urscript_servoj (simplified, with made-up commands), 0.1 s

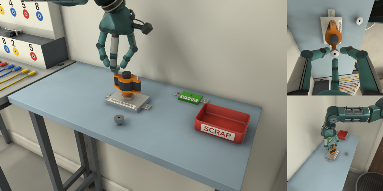R joints -39 29 63 -28 -75 -119, 472 273 118, -13 5 -99, -93 33 14, 32, tips 0 -25 152, 21 12 152, -21 12 152. Torso joints 831. Base. Camera 54 -204 393, 64 56 -52, 66 -76 -1
servoj([-0.6736, 0.4975, 1.1048, -0.4811, -1.3118, -2.0748])
rq_move(199)
set_thumb([0.000, -0.025, 0.152])
set_index([0.021, 0.012, 0.152])
set_middle([-0.021, 0.012, 0.152])
set_torso([0.831])
set_base([0.000, 0.000, 0.0000])

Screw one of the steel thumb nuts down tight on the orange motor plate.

servoj([-0.6454, 0.4447, 1.1833, -0.2939, -1.1377, -2.5628])
set_thumb([0.000, -0.024, 0.152])
